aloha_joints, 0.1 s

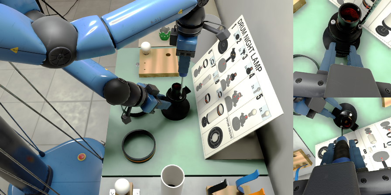R joints -28 46 52 1 -99 -140, 609 74 1055, -2 1 -100, 19 98 1, 29. L joints -34 10 67 -46 -63 81, 550 69 881, 61 36 -71, 51 -86 0, 28. Torso joints 832. Base. Camera 525 -444 1554, -4 62 -78, 100 1 -5
[-0.597, 0.182, 1.165, -0.802, -1.101, 1.413, 0.29, -0.493, 0.803, 0.910, 0.021, -1.725, -2.452, 0.31, 0.832, 0.000, 0.000, 0.000]

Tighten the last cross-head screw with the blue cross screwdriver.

[-0.596, 0.182, 1.164, -0.801, -1.101, 1.415, 0.00, -0.493, 0.803, 0.905, 0.021, -1.720, -2.449, 0.21, 0.832, 0.000, 0.000, 0.000]
